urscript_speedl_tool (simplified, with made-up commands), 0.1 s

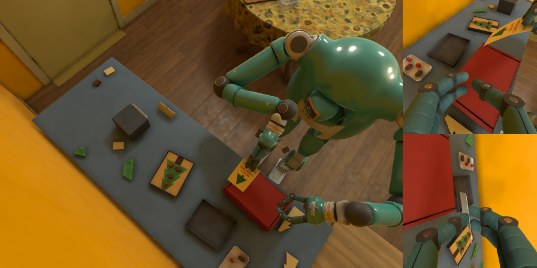R 208 892 257, -46 54 -70, -39 -84 -39, 0, tips 0 -8 144, 12 5 145, -12 6 146. L 313 924 114, -73 67 15, 20 0 98, 4, tips 0 11 145, 12 -10 147, -12 -10 147. Base. Camera 1093, 3 92 39, 100 -3 0

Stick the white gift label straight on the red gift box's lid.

right: speedl(in_tool([0.222, -0.093, 0.054, -0.50, -0.18, -0.08]), a=5)
right: rq_move(255)
right: set_thumb([0.000, 0.000, 0.000])
right: set_index([0.000, 0.000, 0.000])
right: set_middle([0.000, 0.000, 0.000])
left: speedl(in_tool([0.000, 0.000, 0.000, 0.00, 0.00, 0.00]), a=5)
left: rq_move(245)
left: set_thumb([0.000, 0.000, 0.000])
left: set_index([0.000, 0.000, 0.000])
left: set_middle([0.000, 0.000, 0.000])
set_base([0.000, 0.000, 0.00])
